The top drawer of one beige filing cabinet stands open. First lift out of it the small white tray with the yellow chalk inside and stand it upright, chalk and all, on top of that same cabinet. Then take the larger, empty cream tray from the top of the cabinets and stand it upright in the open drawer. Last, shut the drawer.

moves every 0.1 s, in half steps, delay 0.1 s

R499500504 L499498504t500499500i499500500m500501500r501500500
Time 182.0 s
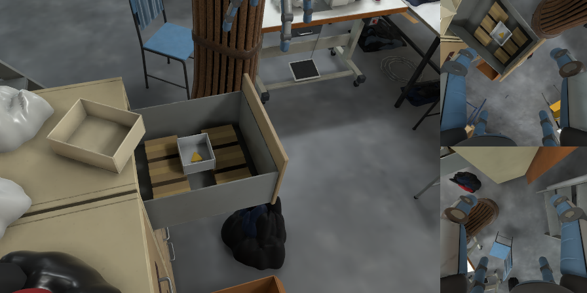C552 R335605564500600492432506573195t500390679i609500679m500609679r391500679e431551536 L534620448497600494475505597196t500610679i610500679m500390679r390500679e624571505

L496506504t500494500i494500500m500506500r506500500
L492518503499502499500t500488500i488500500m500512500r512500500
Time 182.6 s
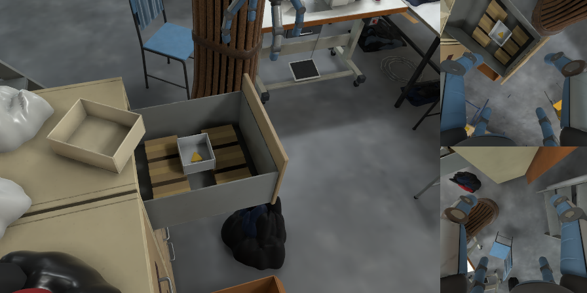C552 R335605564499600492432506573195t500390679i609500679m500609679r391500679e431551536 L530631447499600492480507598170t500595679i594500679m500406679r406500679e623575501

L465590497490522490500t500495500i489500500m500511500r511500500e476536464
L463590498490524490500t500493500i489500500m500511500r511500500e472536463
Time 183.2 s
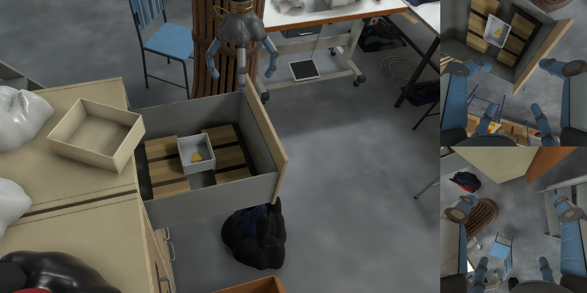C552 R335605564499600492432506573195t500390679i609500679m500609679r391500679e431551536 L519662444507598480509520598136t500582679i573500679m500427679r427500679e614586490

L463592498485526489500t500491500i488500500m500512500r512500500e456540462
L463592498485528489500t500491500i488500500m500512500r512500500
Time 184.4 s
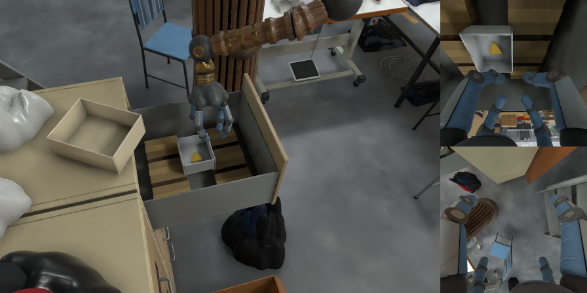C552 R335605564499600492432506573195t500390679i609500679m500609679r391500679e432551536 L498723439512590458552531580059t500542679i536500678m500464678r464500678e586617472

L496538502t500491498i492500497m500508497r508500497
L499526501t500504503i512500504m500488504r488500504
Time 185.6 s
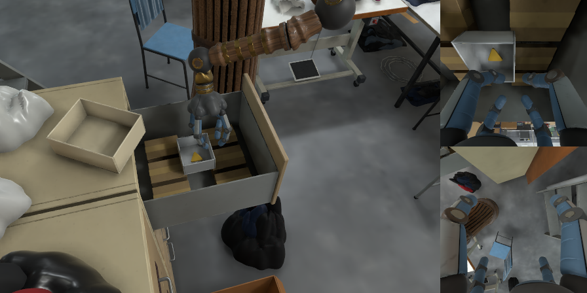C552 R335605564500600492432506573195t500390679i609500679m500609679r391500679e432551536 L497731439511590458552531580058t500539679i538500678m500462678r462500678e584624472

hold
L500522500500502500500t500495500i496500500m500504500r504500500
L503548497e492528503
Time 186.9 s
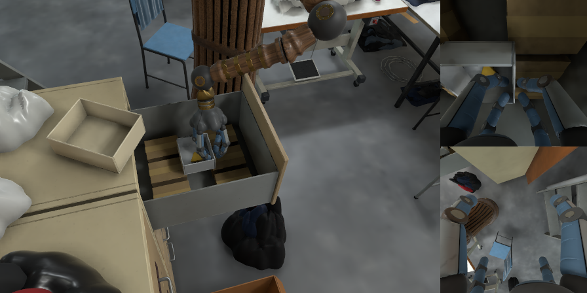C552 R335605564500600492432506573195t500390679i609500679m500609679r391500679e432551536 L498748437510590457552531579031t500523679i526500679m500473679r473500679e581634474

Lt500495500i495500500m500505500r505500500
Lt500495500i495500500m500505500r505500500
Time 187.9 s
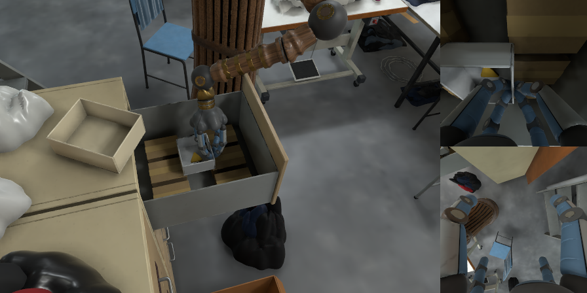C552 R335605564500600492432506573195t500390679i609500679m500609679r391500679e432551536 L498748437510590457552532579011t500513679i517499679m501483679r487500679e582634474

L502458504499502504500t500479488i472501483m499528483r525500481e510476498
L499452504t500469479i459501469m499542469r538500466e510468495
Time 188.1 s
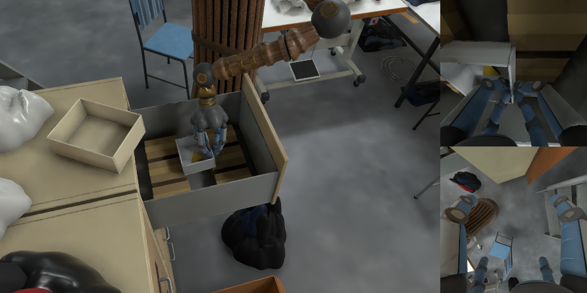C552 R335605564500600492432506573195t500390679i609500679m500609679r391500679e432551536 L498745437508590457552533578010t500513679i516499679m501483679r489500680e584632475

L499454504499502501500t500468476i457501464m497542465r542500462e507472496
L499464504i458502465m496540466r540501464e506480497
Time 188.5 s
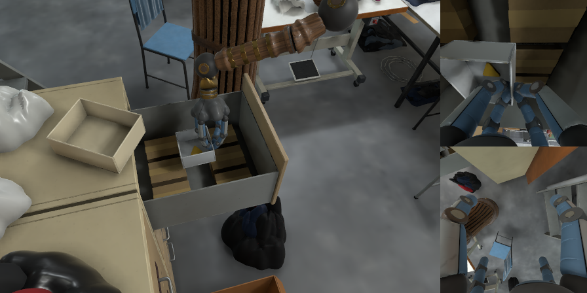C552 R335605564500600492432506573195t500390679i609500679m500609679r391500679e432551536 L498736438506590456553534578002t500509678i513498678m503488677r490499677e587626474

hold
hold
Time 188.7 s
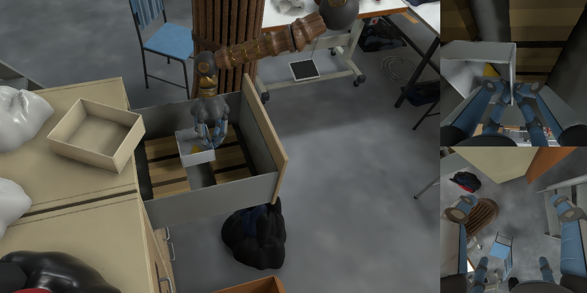C552 R335605564500600492432506573195t500390679i609500679m500609679r391500679e432551536 L498735437506590456553534578002t500509678i513498678m503488677r490499678e587626474

L495486511500500503500
L487470520
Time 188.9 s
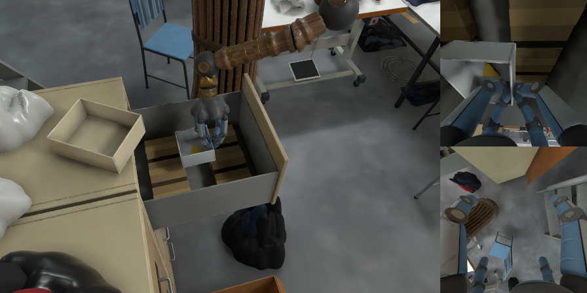C552 R335605564500600492432506573195t500390679i609500679m500609679r391500679e432551536 L498735438506590456553534578002t500509678i513498678m503488677r490499678e587626474

L478450529e487480491
L467434538501500501500i459503465m494540467r539502466e478470485
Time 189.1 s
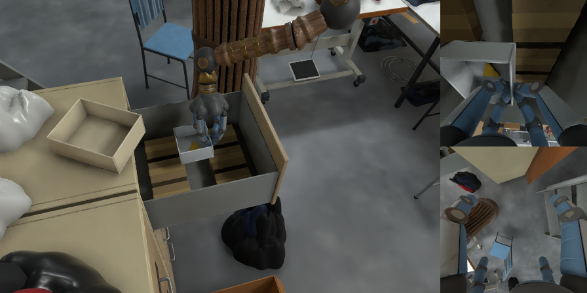C552 R335605564499600492432506573195t500390679i609500679m500609679r391500679e432551536 L496732439505590456553535578002t500509678i513498678m503488677r490499678e588625474

L461422545e474468484
L456418550501498501500e471472484
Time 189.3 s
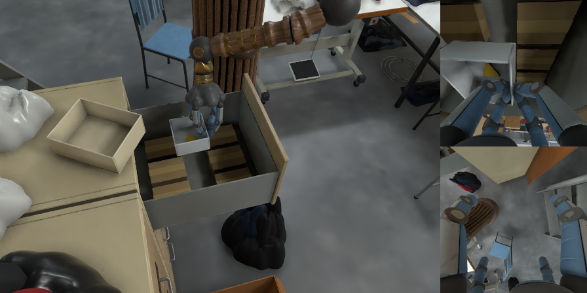C552 R335605564499600492432506573195t500390679i609500679m500609679r391500679e432551536 L492723444505590457552535578002t500509678i513498678m503488677r490499678e586621473

L454414550503498503500e468470484
L452414548e463464481
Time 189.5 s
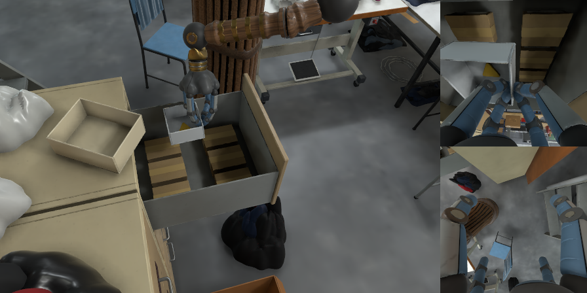C552 R335605564500600492432506573195t500390679i609500679m500609679r391500679e432551536 L488716448504590457552535578002t500509678i513498678m503488677r490499678e583618471

L451414547503500503500m493540467e460464482
L448414544503500503500e458470483
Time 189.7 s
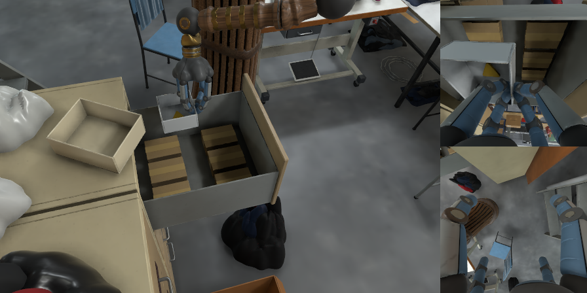C552 R335605564500600492432506573195t500390679i609500679m500609679r391500679e432551536 L483707453503591458551534579002t500509678i513498678m503488677r490500678e580614469

L443416543503498503500e451472482
L442416542502498504500e447470483
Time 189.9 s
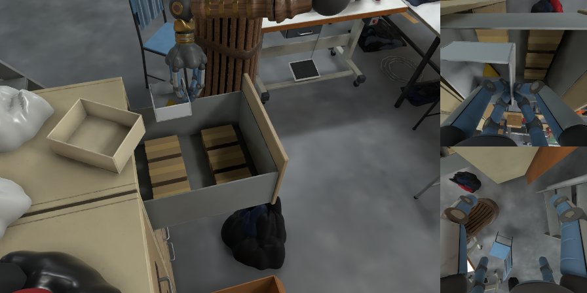C552 R335605564499600492432506573195t500390679i609500679m500609679r391500679e432551536 L476695459502591459551534579002t500509678i513498678m502488677r490500678e576610468

L439418539502498504500e440470485
L435420532503500503500e434468485
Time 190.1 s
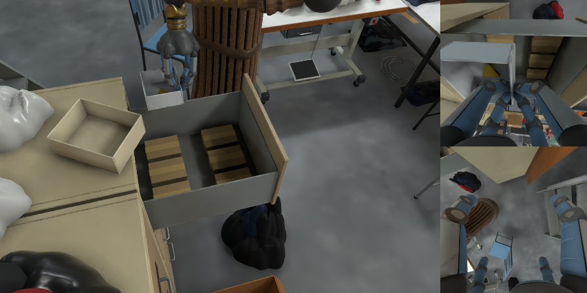C552 R335605564499600492432506573195t500390679i609500679m500609679r391500679e432551536 L471688462501592460550534580002t500509678i513498677m502488677r490500678e570607466

Re499506499 L426428527503500503500t500469476i459504466m492539467r539502466e427472487
L420434518503500503500e419476490
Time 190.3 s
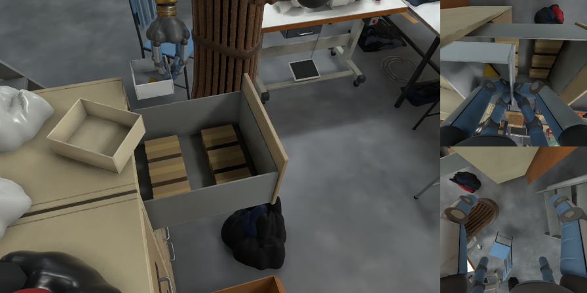C552 R335605564499600492432506573195t500390679i609500679m500609679r391500679e432550536 L462678466500592461549534580002t500509678i513498677m502488677r490500678e563603464

L417450501503500503500e422484493
L415470486e425492495
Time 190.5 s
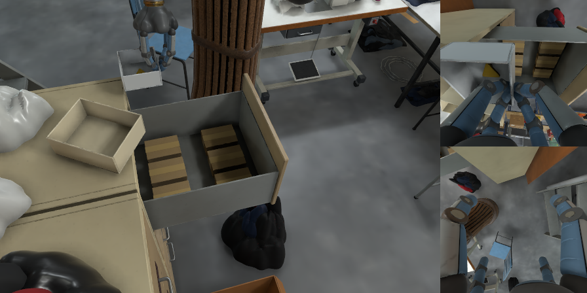C552 R335605564499600492432506573195t500390679i609500679m500609679r391500679e432550536 L453671467500593462549533581002t500509678i512498677m502488677r490500678e555600463

L413490468500500503500e425504498
L415506456m491539467r538502467e428508501
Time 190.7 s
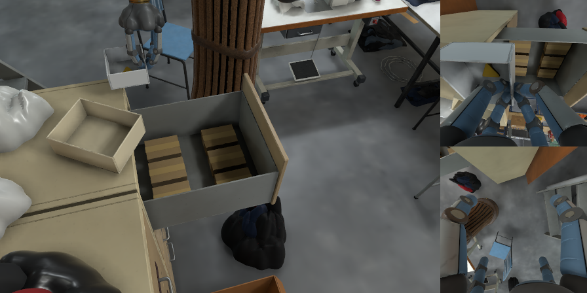C552 R335605564499600492432506573195t500390679i609500679m500609679r391500679e432550536 L443669465499593463549533581002t500509678i512498677m502488677r490500678e546598463

L422516455e435516502
L432520461e445518503
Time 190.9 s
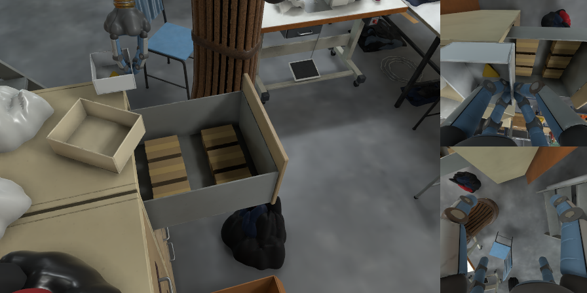C552 R334605564499600492432506573195t500390679i609500679m500609679r391500679e432551537 L434670459499593463548532581002t500509678i512498677m502488677r490500678e538599463

L448524471e452518504
L464526480497500503500e466520504
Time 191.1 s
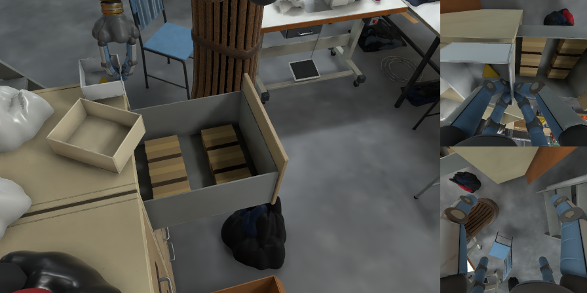C552 R334605564499600492432506573195t500390679i609500679m500609679r391500679e432550536 L428672456499593464548532581002t500509678i512498677m502488677r490500678e531600463

L478522488
L491520495
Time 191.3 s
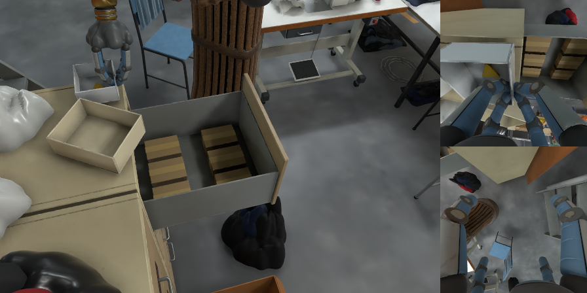C552 R334605564500600492432506573195t500390679i609500679m500609679r391500679e432550537 L422676452499593463548533581002t500509678i512498677m502488677r490500678e527602464

L499514499
L500510500t500468475i460505467m490539468r538502468
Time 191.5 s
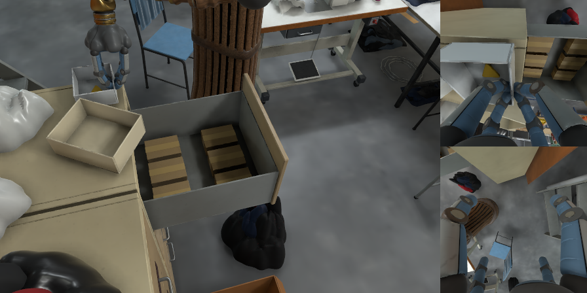C552 R334605565500600492432506573195t500390679i609500679m500609679r391500679e432550537 L422678452499593463548533581002t500509678i512498677m502488677r490500678e526604464

L501506501
hold
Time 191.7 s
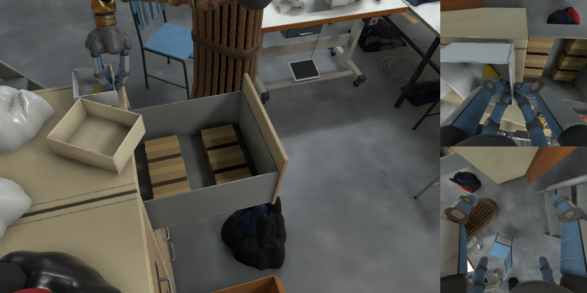C552 R335605565500600492432506573195t500390679i609500679m500609679r391500679e432550537 L422679452498593463548533581002t500509678i512498677m502488677r490500678e526605464

Lr537502469
hold
hold
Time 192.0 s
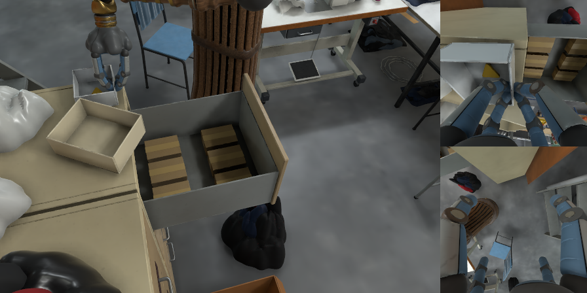C552 R334605565500600492432506573195t500390679i609500679m500609679r391500679e432550537 L422679452498593462548534581002t500509678i512498677m502488677r490500678e526605464

hold
L500496503t500483489i478503486m496521487r521501487
Lt500499500i499500500m500501500r501500500
L502494504t500501500i501500500m500499500r499500500
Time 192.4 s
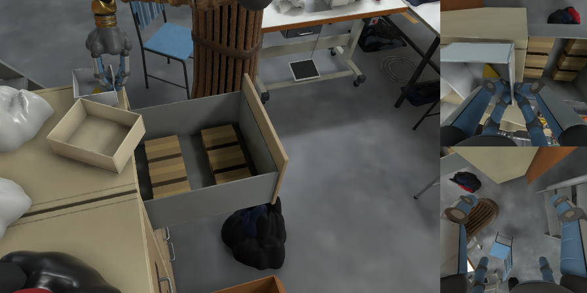C552 R335605565500600492432506573195t500390679i609500679m500609679r391500679e432551537 L422679452498593462548534581003t500510678i513498678m502488677r490500678e526605464

L502488504t500501499i501500499m499499499r499500499
L502474504t500501499i500500499m499499499r499500499
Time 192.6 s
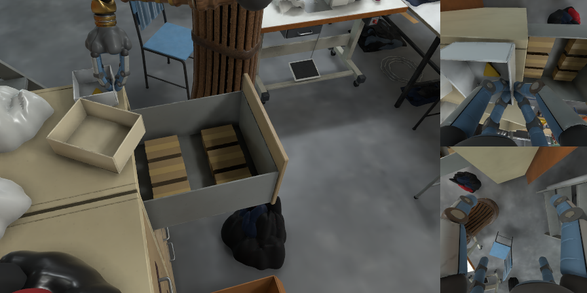C552 R334605564500600492432506573195t500390679i609500679m500609679r391500679e432550537 L421679452498593463548534581005t500511679i514498679m503486678r489500679e526605464

L503456506t500502499i501501499m499498499r498500499e496478502
L503438506t500510500i508501500m498491500r490500500e493466502
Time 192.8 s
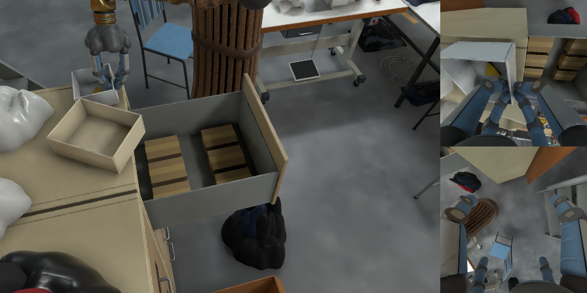C552 R334605564500600492432506573195t500390679i609500679m500609679r391500679e432550537 L421676452498593463548534581009t500513678i516498678m503485678r487500678e526604464

L503426506t500518500i516502499m496483500r482500500e499462501
R502498504 L506436497499504499500t500523500i522502499m496476500r475500500e501468501
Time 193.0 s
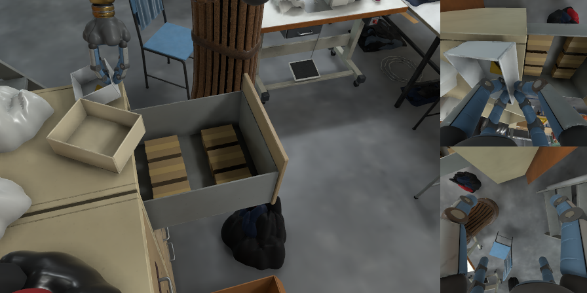C552 R335605564500600492432506573195t500390679i609500679m500609679r391500679e432551537 L422670452498593463548534581014t500516678i518498678m503482678r485500678e526600464

L509454481496508499500t500518500i519501501m498481501r479500501e504474501
L515466454491514497500t500509500i510500501m500491501r489500501
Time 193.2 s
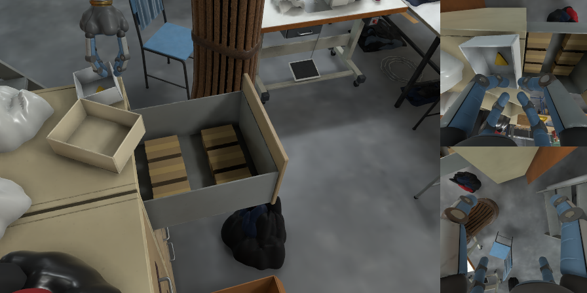C552 R335605565500600492432506573195t500390679i609500679m500609679r391500679e432550537 L422662452498593462549534580041t500530678i529500677m500470678r472500678e527595464

L524470430487520496500t500503501i503500501
L530476418483526495500m501501501
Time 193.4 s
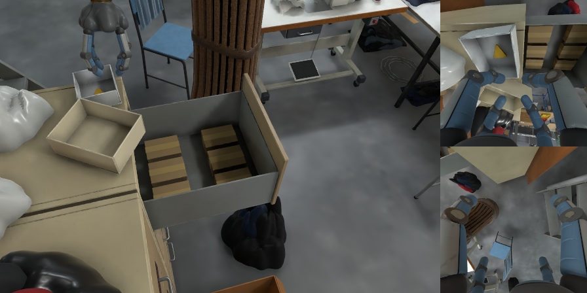C552 R334605565500600492432506573195t500390679i609500679m500609679r391500679e432551537 L423659449497592460552535578058t500538678i538500678m499461678r462500678e530593464

L531482417483528495500e545484498
L530488421481528496500m500501500e545490498
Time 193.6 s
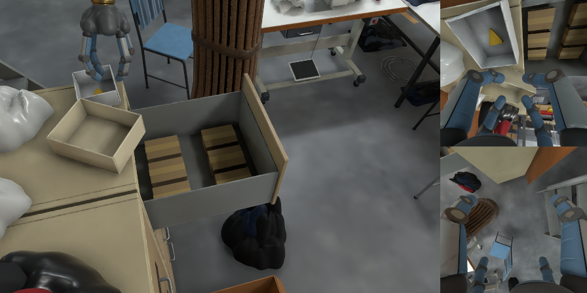C552 R334605565500600492432506573195t500390679i609500679m500609679r391500679e432551537 L425656440495590456559538571059t500539679i539500678m500460678r461500678e535591463

L528492423480530495500e547494500
L527496421480530495500
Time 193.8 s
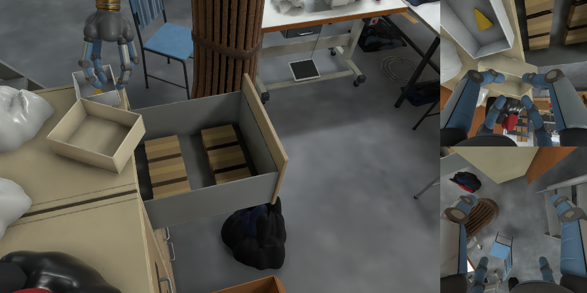C552 R335605564500600492432506573195t500390679i609500679m500609679r391500679e432550537 L429655428491586450569542559059t500539679i539500679m500461679r461500678e540589463

L528500417481528496500
L530504413483528498500e544514500
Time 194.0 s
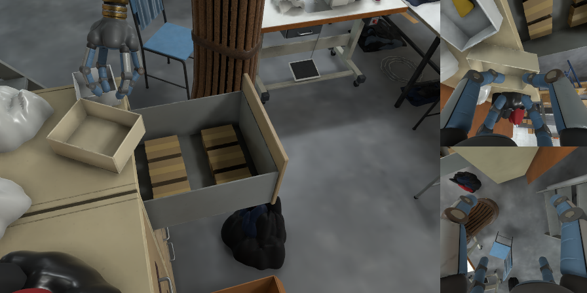C552 R335605564500600492432506573195t500390679i609500679m500609679r391500679e432551537 L432654421488583446575543550058t500539679i539500679m500461679r461500678e546588464

L531512411484524496500e535516500
L527514418490514499500e520520499
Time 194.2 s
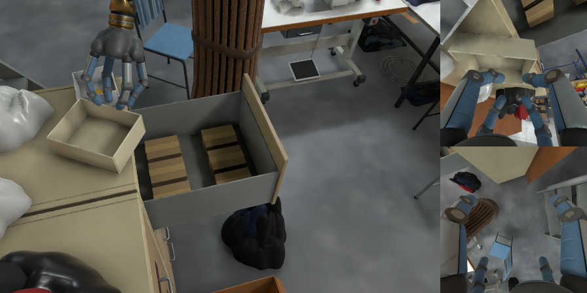C552 R335605565500600492432506573195t500390679i609500679m500609679r391500679e432550537 L435654411483580442580545539058t500539679i539500679m500461679r461500678e552589464

L523516431494506500500e507522498
L514514456
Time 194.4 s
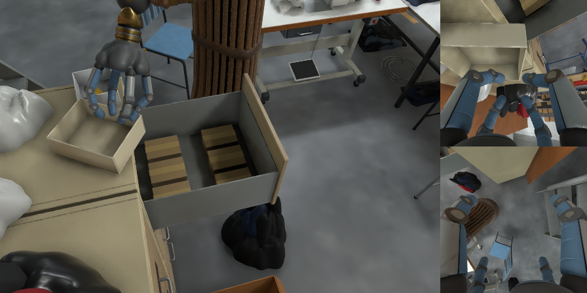C552 R335605564500600492432506573195t500390679i609500679m500609679r391500679e432550537 L439656398479577440584546529058t500539679i539500679m500461679r461500678e555591464

L506512476
L501508490
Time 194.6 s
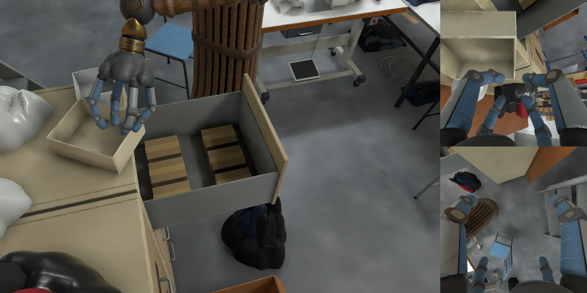C552 R335605564499600492432506573195t500390679i609500679m500609679r391500679e432550537 L441658392479577439585546528058t500539679i539500679m500461679r461500678e556592464

L501504499
L500502503
